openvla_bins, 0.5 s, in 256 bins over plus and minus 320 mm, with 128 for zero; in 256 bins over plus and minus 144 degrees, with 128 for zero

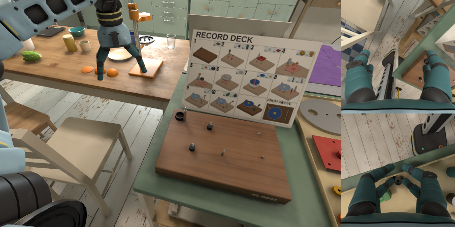R 598 309 345, -27 90 33, -84 -39 38, 14, tips 19 -15 131, 19 15 131, -19 16 131, -19 -16 131. L -151 -137 520, -1 70 72, 95 -22 23, 112, tips 19 66 131, 19 -66 131, -19 -66 131, -19 66 131. Base. Camera 492, 0 -70 -72

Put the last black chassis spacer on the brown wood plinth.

128 128 128 128 128 128 2 128 130 128 128 125 127 128 125 127 128 132 127 128 128 128 128 128 128 255 128 128 128 128 128 128 128 128 128 128 128 128 128 128 128
